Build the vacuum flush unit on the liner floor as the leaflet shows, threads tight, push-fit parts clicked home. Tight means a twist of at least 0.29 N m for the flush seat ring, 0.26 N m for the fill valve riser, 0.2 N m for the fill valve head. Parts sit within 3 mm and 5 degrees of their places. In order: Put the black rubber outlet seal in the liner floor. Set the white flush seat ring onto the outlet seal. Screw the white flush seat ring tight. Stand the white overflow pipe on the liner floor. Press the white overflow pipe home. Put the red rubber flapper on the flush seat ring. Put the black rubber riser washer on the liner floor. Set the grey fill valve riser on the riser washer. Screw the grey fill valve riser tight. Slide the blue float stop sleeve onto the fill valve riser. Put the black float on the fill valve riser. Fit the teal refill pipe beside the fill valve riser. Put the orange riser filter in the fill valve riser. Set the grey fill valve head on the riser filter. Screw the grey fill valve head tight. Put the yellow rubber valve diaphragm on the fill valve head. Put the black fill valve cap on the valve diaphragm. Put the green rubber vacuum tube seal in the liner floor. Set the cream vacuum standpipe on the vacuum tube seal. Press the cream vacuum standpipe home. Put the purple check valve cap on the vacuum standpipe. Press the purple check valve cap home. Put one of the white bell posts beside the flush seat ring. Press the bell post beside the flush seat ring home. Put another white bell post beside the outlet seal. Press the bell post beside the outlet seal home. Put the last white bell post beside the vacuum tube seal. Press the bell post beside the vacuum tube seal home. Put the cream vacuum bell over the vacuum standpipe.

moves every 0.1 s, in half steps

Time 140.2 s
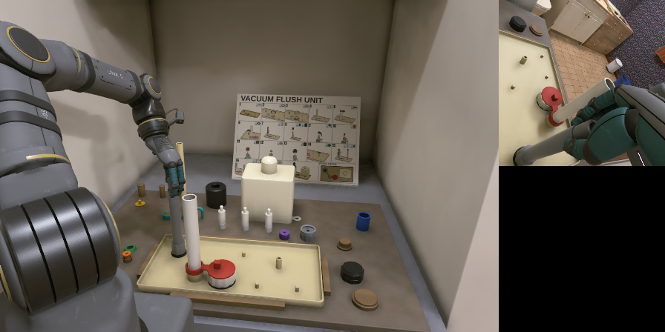C523 R460588421500600500553499415015t513526604i518553605m503554605e422517371

R502496501500446500500t500499500i500501500m500501500
R502496501502402501500e484450435
R500496500500362500500t500498500i500501500m500502500
R498496499500342500500t500498500i500502500m500502500e509414388
R498498499498334499500t499495500i500505500m500505500
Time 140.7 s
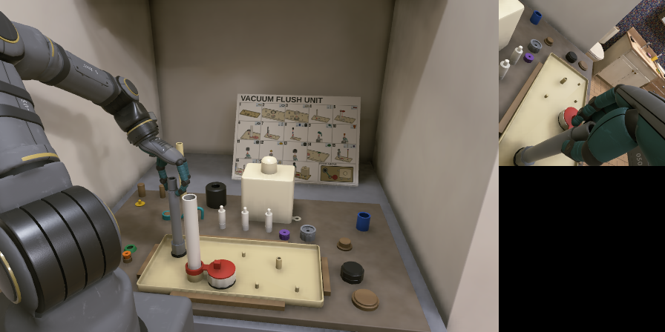C523 R460587421500600501594500466021t513523604i518556605m503557605e420509360

R498500499498330499500t499494500e566410386
R498500499498330499500
R496502499497330500500e628426404
R494504495497330500500i500501500
R492508494499332502500
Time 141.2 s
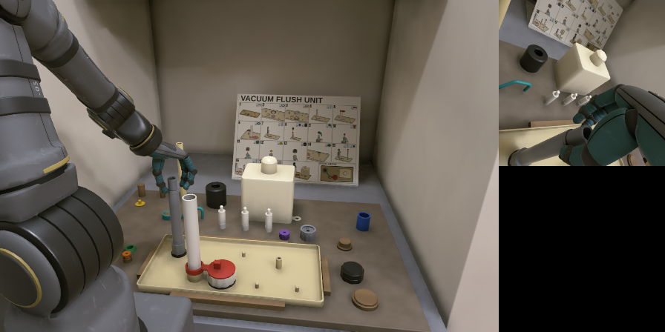C523 R460587421501600500573499568030t512518604i518560605m503561605e437494340

R492506494499338502500e692486443
R494506495499344502500e720518453
R497502497500352500500e748562460
R503502500502356501500e767610468
R506506499502358501500e754654484
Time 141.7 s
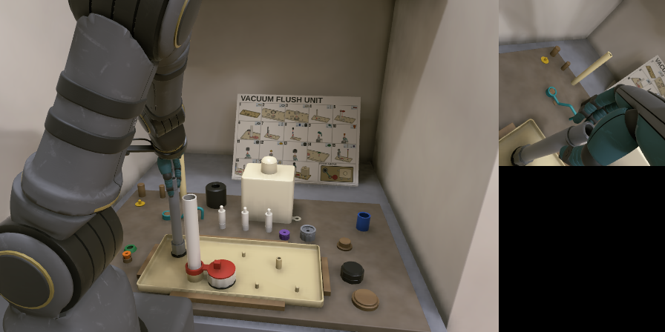C523 R460587420501600499484501599030t512518604i518561605m503561605e478497331

R504506498500354503500
R501506498500348503500
R501504498500342503500
R501504498500336503500
R501504498500332503500
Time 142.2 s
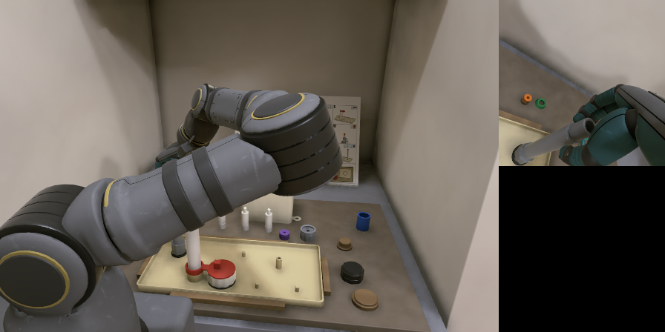C523 R460587420501600499409501542030t512518604i518561605m503561605e511532337

R500502500500330503500
R500502500500330503500
R502500501499342502500t500503500i500497500m500496500e444540635
R502498501499386502500t500509500i500491500m500491500
Rt500511500i500489500m500488500
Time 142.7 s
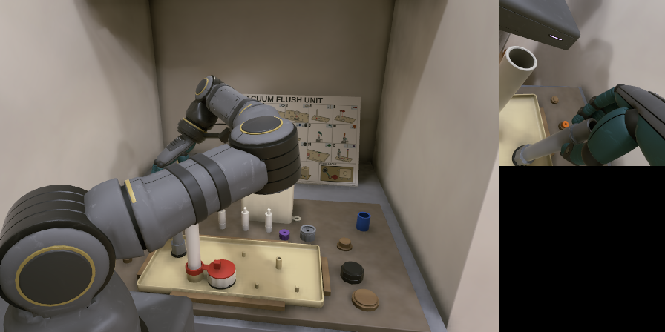C523 R460588420499600500414499448020t512523604i518555606m503556606e506545361

Rt500502500i499498500m500499500
R500498500501504498500t501504498i499498498m501500498
R500498500501552498500t501510497i499495498m501499498
R498498499501602498500t501511496i500494497m500497498
R498498499500638500500t500507498i500495499m500497499e551468381
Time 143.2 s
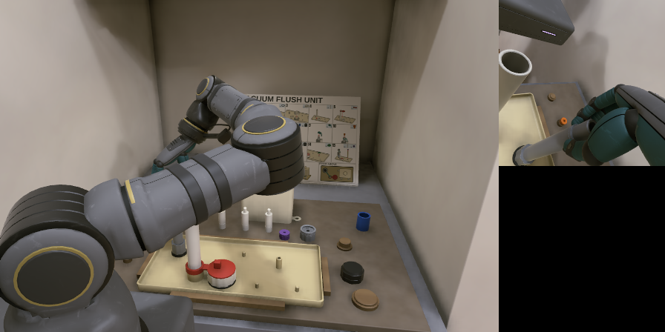C523 R460588420501600500405501468016t512526604i518553605m503555605e507544359

R498498499500658500500m500496499
R498496499502664501500t501507498
R497496500502666501500t502509498i499494498e490390370
R497498500503660503500t502510498i499493498m500495499
R497498500502652504500t502511497m500495498
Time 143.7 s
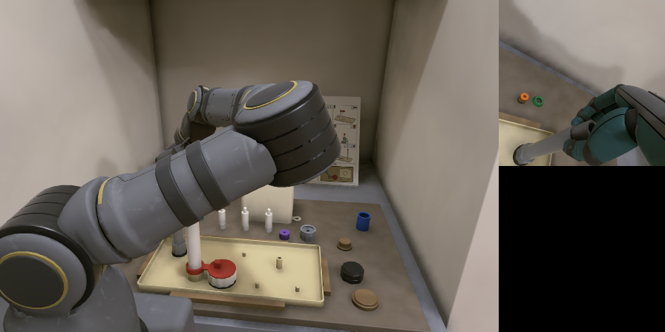C523 R460588420502600499425502566015t512525604i518553605m503554605e510529336

R499498502503644503500e356312454
R499500502503640503500t502512497i500492498m500495498e305314485
R496498502503640503500e262336509
R496498502503640503500e239376524
R496500502503644503500
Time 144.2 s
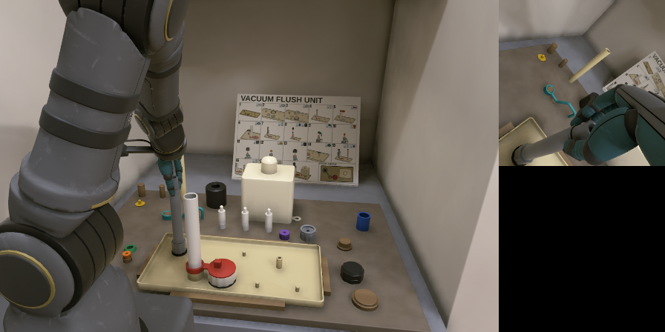C523 R460587420501600499506501600015t512526604i518552605m503554605e476496331

R500504503502650501500
R502504504503660500500
R503502505503664500500
R500500503503668500500e327554575
R499502502503666500500
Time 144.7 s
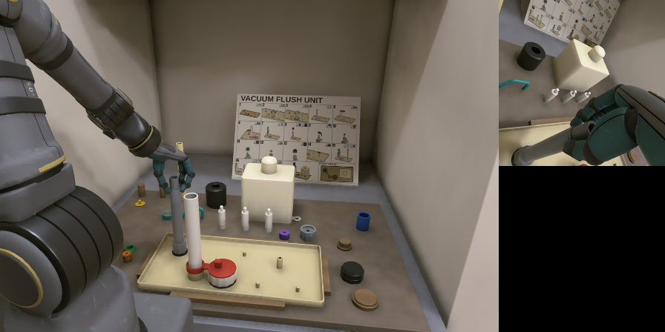C523 R460587421500600500589500546015t512525604i518552605m503554605e434495341

R500504500500668500500e393580601
R498504499500666500500
R498502499499666502500e458590618
R500500500499666502500
R500500500499658502500e514580610
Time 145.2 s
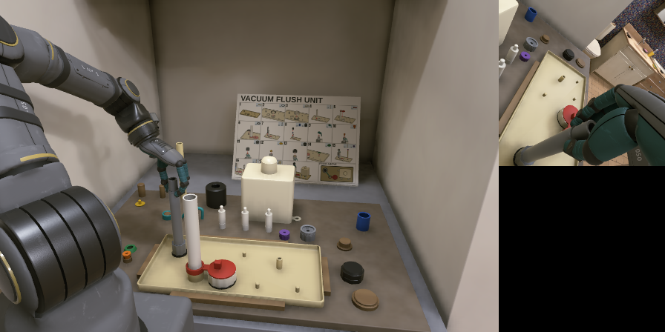C523 R460588421501600501583500444015t512525604i518552605m503554605e419510361

R500498500499618502500
R500498500499572502500
hold
hold
hold
